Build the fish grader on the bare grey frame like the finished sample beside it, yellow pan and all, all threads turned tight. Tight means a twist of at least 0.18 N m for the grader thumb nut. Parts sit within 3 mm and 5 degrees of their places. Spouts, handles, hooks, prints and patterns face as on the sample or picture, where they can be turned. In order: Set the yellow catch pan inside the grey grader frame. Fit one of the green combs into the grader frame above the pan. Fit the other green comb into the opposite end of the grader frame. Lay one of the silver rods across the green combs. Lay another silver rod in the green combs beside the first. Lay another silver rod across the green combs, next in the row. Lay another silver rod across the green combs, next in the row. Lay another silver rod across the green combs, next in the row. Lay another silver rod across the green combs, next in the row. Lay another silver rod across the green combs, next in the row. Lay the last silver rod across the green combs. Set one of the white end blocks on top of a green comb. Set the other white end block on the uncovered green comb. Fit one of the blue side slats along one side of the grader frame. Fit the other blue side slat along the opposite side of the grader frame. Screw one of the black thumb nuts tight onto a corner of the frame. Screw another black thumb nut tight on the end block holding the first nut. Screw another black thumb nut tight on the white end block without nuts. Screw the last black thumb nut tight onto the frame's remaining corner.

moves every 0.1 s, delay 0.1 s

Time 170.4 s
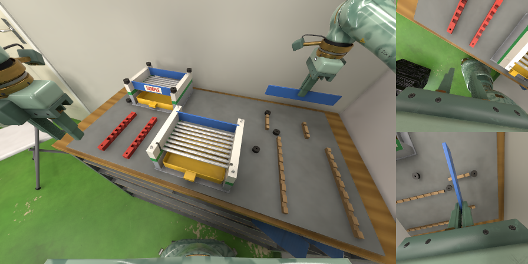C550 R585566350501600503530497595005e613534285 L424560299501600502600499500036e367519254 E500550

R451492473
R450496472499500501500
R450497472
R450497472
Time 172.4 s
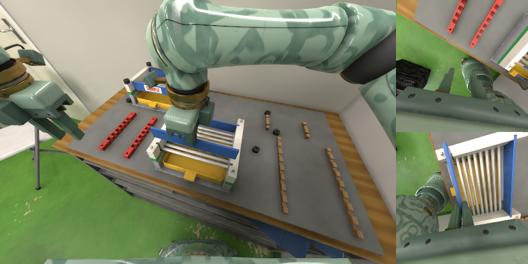C550 R495569299500600501530499595005e567519304 L424560299501600502600499500036e367519254 E500550

hold
hold
hold
hold
R500505499499500500500e500509502
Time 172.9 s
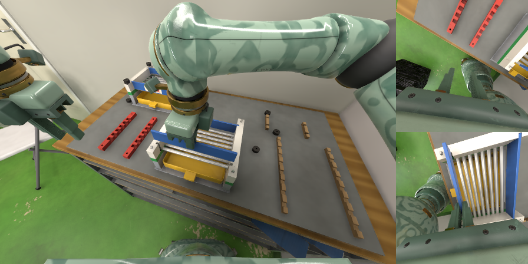C550 R495570299500600501530499595005e567520304 L424560299501600502600499500036e367519254 E500550

R500511499
R500511500
R500508500
R500506499
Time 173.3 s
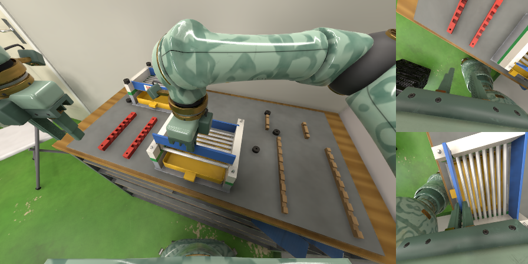C550 R494575299500600500530500595005e566524305 L424560299501600502600499500036e367519254 E500550

R501504499
R501502500
hold
hold
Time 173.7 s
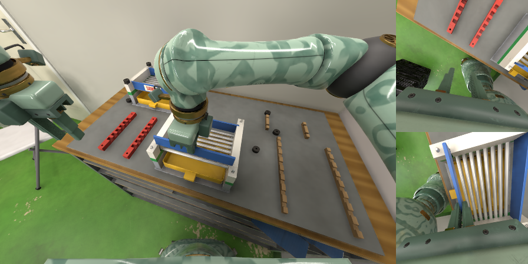C550 R495576299500600500530500595005e567525305 L424560299501600502600499500036e367519254 E500550

hold
R500506499
R500513499
R500517500
R500516500
